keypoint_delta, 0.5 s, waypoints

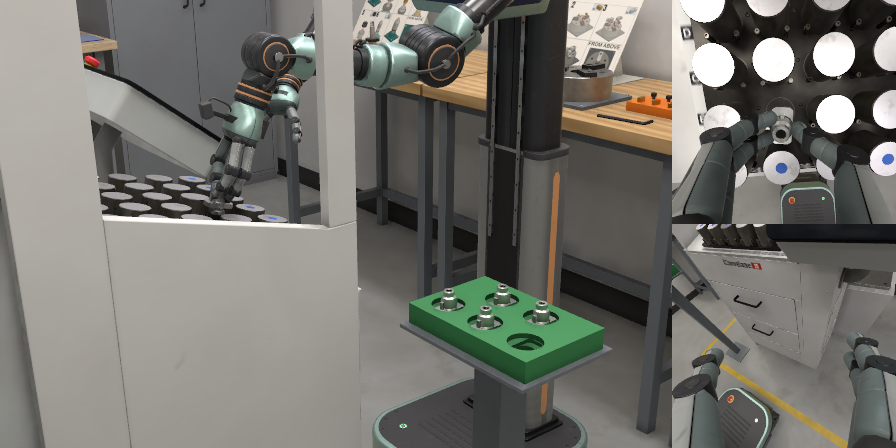R -169 528 2009, -26 57 -78, -91 12 39, 126, tips 0 -75 146, 12 74 147, -12 74 147. L -205 459 1429, -37 90 -23, -47 4 88, 15, tips 0 16 145, 12 -15 146, -12 -17 147. Base. Camera 620, -1 35 94, 100 3 0

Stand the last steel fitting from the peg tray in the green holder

R500500500 L505475503507499488493500513t500474486i500519491m500523490 B500500500
